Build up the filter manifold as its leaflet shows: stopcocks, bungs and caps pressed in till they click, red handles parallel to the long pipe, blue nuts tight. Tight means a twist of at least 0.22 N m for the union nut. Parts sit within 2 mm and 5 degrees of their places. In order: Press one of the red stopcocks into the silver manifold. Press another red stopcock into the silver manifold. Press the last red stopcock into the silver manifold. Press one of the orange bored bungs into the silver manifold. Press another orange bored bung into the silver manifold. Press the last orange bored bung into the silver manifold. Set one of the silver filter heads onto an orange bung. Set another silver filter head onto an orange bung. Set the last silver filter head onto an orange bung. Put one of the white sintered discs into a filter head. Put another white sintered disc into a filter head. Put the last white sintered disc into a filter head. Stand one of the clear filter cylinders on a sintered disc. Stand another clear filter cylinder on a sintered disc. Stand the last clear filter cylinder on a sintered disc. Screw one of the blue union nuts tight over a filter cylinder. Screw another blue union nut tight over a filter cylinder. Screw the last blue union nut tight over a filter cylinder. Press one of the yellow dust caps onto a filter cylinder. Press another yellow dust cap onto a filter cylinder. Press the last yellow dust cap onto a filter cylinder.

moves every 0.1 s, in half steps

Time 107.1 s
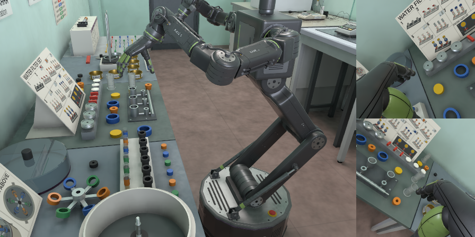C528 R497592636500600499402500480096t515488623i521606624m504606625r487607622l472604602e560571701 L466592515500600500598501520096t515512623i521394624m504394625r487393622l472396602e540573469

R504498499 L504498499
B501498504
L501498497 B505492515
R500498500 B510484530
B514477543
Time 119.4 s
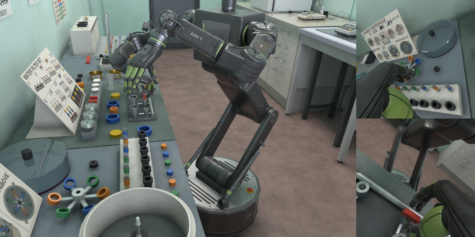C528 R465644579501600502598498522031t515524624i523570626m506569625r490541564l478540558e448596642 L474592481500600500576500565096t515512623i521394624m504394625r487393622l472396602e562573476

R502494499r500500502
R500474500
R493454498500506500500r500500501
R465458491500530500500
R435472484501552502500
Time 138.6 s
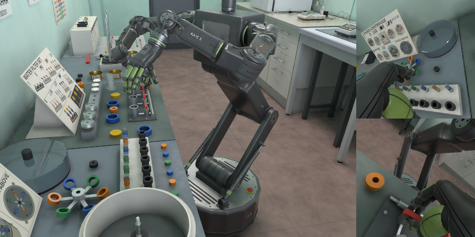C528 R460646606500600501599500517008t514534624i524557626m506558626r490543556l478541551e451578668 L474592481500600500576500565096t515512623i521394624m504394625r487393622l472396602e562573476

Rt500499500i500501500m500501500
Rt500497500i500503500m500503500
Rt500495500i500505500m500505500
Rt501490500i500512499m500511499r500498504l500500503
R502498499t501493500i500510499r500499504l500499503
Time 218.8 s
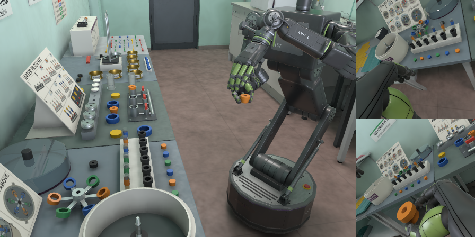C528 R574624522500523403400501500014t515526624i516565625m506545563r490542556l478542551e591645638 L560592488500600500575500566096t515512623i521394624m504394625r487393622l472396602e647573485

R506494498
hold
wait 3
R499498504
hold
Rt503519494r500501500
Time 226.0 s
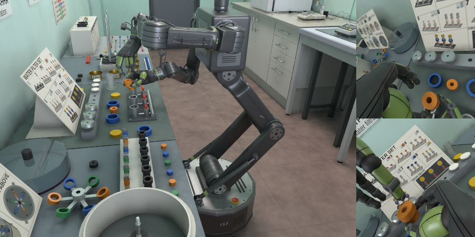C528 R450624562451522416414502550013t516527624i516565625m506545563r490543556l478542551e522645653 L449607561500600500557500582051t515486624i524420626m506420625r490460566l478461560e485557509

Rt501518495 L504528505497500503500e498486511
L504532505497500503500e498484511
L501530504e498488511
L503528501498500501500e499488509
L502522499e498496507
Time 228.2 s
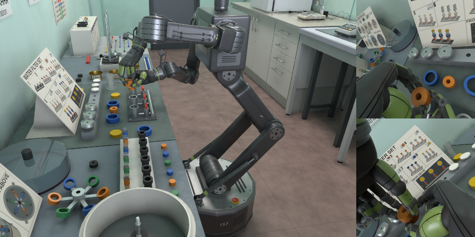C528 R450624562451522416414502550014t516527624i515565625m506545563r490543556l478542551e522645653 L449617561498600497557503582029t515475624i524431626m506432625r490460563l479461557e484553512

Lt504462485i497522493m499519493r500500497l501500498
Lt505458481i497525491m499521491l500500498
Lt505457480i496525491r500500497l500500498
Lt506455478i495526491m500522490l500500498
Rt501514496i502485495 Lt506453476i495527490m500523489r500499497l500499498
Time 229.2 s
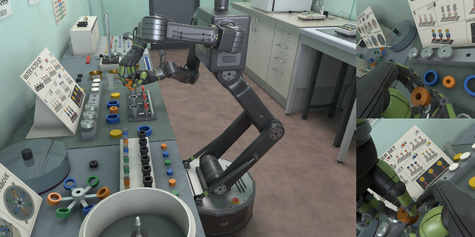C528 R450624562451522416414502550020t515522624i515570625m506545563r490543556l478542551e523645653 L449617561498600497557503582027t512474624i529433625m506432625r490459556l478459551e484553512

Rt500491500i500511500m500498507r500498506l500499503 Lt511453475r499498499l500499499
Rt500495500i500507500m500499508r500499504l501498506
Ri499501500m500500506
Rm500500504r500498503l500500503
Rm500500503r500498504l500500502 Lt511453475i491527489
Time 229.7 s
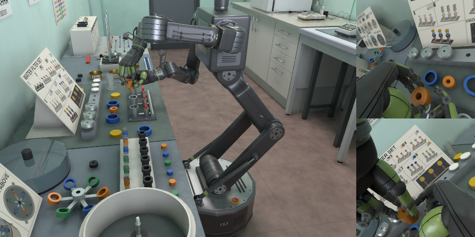C528 R450624562451522416414502550031t515515624i515579626m506544573r490540562l478540557e522645653 L449617561498600497557503582027t513474624i529433625m506432625r490457556l478458551e484553512

Rl500500502
hold
Rr500501501
R503496503r500501501
R514492523 Lt500454476m501520490
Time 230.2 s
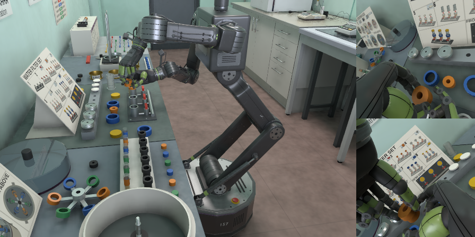C528 R450623563451522415413502550031t515515624i515579626m506544574r490540565l479539559e522645654 L449617561498600497557503582027t524474624i521429626m504435625r490457556l478458551e484553512

R525488542
R530486549 Lt497454476i499531488
R524486547500498500500
R500494544506492500500e482486559 Lt496454476
R476502546515484499500e451472578
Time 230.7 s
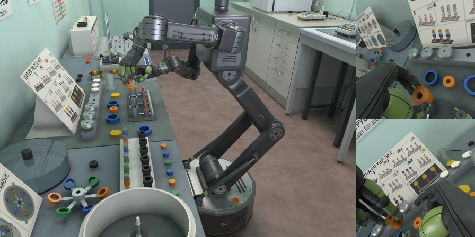C528 R454622576455526414411500546031t515515624i515579626m506544574r490540566l479539559e525643666 L449617561498600497557503582027t521474624i523430626m504434625r490457556l478458551e484553512

R457502559523478500500e428448603 Lt497454476
R449500574529472498500e420420623
R450494583533472497500e423396626 Li497530488m501522488
R457486585535474498500e434380616
R465478584537478496500e450372600
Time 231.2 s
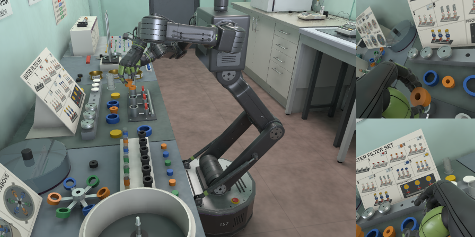C528 R442622594475549416403492524031t515515624i515579626m506544574r490540566l479539559e506620698 L449617561498600497557503582028t511474623i524431626m507431626r490457556l478458551e484553512

R472472584540480493500
R479468586542482492500 Lt511455478i496528489m497526487
R484464590542484492500
R491462592542486492500 Lt516455478
R493462591542488492500
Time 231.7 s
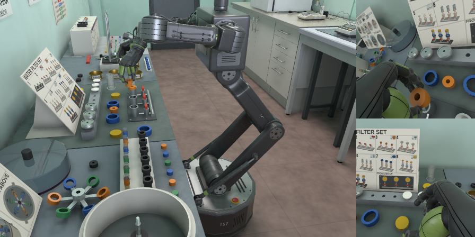C528 R437614623492581442400493503031t515515624i515579626m506544574r490540566l479539559e502588716 L449617561498600497557503582026t507473623i528434625m507431625r490457556l478458551e485553512

R495464590540488495500 Lt517455477m498526487
R496464592541486496500
R495464590543486496500
R496464586544486498500 Li492528488m507520490
R496464582542486500500
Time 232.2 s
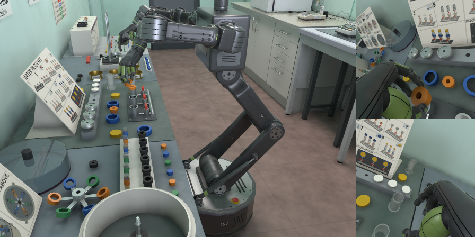C528 R435605649500597478401497488031t515515624i515579626m506544574r490540566l479539559e508575721 L449617561498600497557503582025t518474624i529432625m502436624r490457556l478458551e485553512

R496466573540488501500 Lt506454476i491531487m506519491
R496472556532492500500
R498480539523494500500 Lm500519490
R500488519513496500500
hold
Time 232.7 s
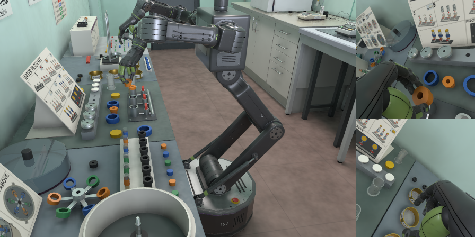C528 R433600662500600499402500482031t515515624i515579626m506544574r490540566l479539559e508572721 L449617561498600497557503582027t520475624i525430626m506435625r490457556l478458551e485553512

hold
hold
Lt502453476i495532487
hold
R502498495
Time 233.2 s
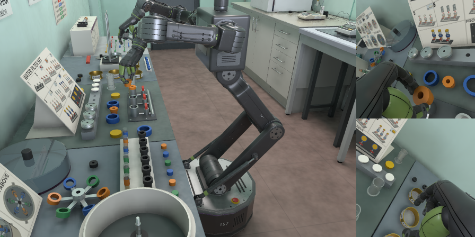C528 R433600662500600499402500482031t515515624i515579626m506544574r490540566l479539559e508572721 L449617561498600497557503582027t521475624i518430626m506435624r490457556l478458551e485553512

Lt500453476i502529489m499518491
hold
Lt496459481i504526491m500515493
Lt495466487i504523493m501512495
Lt496466487
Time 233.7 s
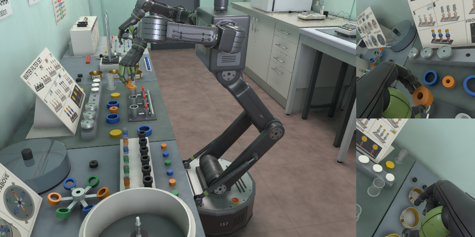C528 R433601662500600499402500482031t515515624i515579626m506544574r490540566l479539559e508573721 L449617561498600497557503582028t514475624i523430626m506434624r490457556l478458551e485553512

L504504494500506500500i498523492e504494492
L510514486502518499500t507467487e510492480
R503496497 L516528473502530499500t511467487e518498460
L521538463502542499500t513467488
L523544462503548497500
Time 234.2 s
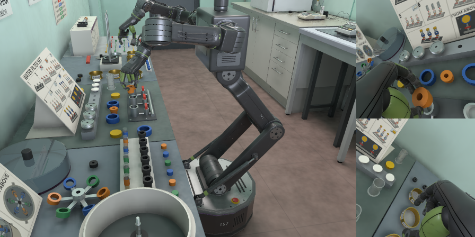C528 R433600662500600499402500482031t515515624i515579626m506544574r490540566l479539559e507573721 L452625555499600498577502564026t509475623i524432626m507434624r490457556l478458551e489553504

L523546462503548497500t512461484i496524491m499516493
L521542469502540499500t511457480i496527490m499518492
L515534482502524499500t511453476i496529488m499520490
L508524491500510500500t511453476m499519491
Lt511456479m499516493
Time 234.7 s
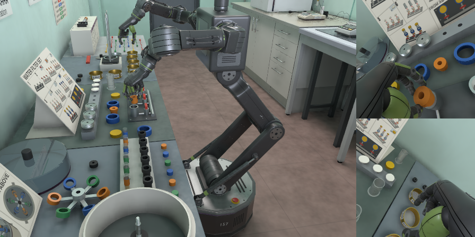C528 R433600662500600499402500482031t515515624i515579626m506544574r490540566l479539559e508573721 L455634550500600499590500543018t508470622i536435625m507438623r490457556l478458551e495558491

Lt514466486m499512495
Lt517471489m499510496
Lt518471488
Lt517469487m500509496
Lt516467486m500506497
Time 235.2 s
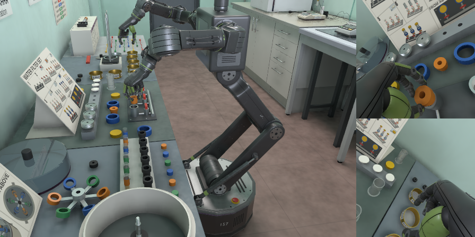C528 R433600662500600499402500482031t515515624i515579626m506544574r490540566l479539559e508573721 L455634550500600499590500543020t513472624i536434625m506441623r490457556l478458551e495559491

L501498497
Lt515467486m500504498
hold
hold
Lt514472488i484524491m500499500
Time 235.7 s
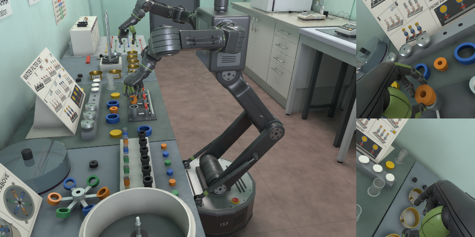C528 R433600662500600499402500482031t515515624i515579626m506544574r490540566l479539559e508573721 L455634550500600499590500543020t516472624i536432625m506442622r490457556l478458551e495559491

Lt513475491i484521493m500497501
Lt510478493i486520494m501495502
Lt500483495i494519495m501492503
Lt493486496i498516496m501496501
Lt492487496i499517495m500499500
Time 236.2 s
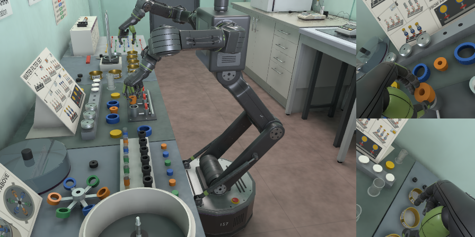C528 R433600662500600499402500482031t515515624i515579626m506544574r490540566l479539559e508573721 L455634550500600499590500543025t523472624i523429626m507435624r490457556l478458551e495559491

Lt494489497i499516496m500503499
L503498497497500499500i499515496m500503499e496492508
L505498496493502498500t500488497i499513497
L505500496488500496500i498511497m500501500
L505502496484500495500
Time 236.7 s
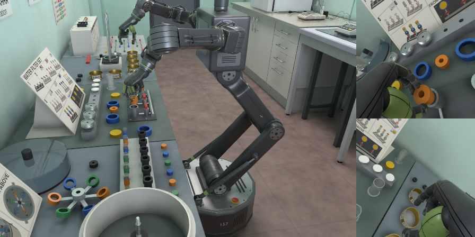C528 R434600662500600499402500482031t515515624i515579626m506544574r490540566l479539559e508573721 L456634549502600494590501543026t518474624i523431625m507435624r490457556l478458551e494557494

L505500496484500495500
L507500496484500495500t500488497i499511497
L505500496486500496500
L503500497490500497500
hold
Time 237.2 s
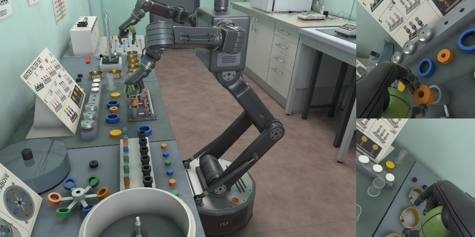C528 R433600662500600499402500482031t515515624i515579626m506544574r490540566l479539559e507573721 L457635548506598480590503543026t517474624i523431625m507435625r490457556l478458551e490556499

hold
L501498497503500503500
L501498497508500506500
L501500497511500507500
L501500497513500508500
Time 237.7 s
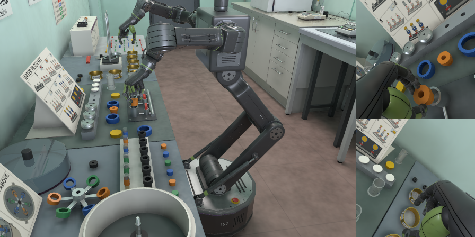C528 R433600662500600499402500482031t515515624i515579626m506544574r490540566l479539559e507573721 L456635548502599486590504543026t517474624i523432625m507435625r490457556l478458551e492557497

L502500499515500507500
L502500499515500507500e513502483
L501500497511500507500t500488497
L501498497508500504500
L502500499505500502500
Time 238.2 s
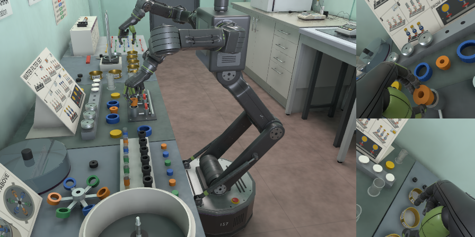C528 R433600662500600499402500482031t515515624i515579626m506544574r490540566l479539559e508573721 L456636548497600496590504543026t516474624i523432625m507434625r490457556l478458551e495558492

hold
hold
hold
L501504497503500501500
L500512500
L502516499
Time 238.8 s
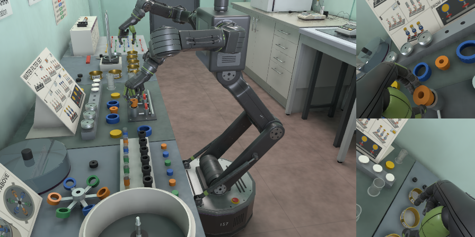C528 R433600662500600499402500482031t515515624i515579626m506544574r490540566l479539559e508573721 L456637549496600498590504543027t515475624i524431625m507435625r490457556l478458551e495560491

L502516499
L502510499
hold
hold
L504506499
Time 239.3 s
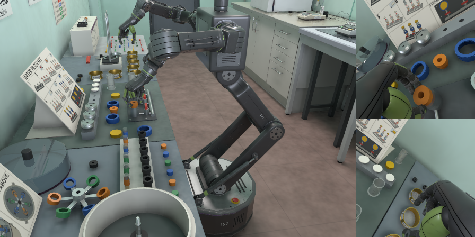C528 R433600662500600499402500482031t515515624i515579626m506544574r490540566l479539559e508573721 L455640549496600498590504543028t515475624i524429626m507435625r490457556l478458551e495561492

L504510499
L504508499
Lt502486497i499514497
Lt502484496i498515496m500503499
Lt503482495i498516496m500504499
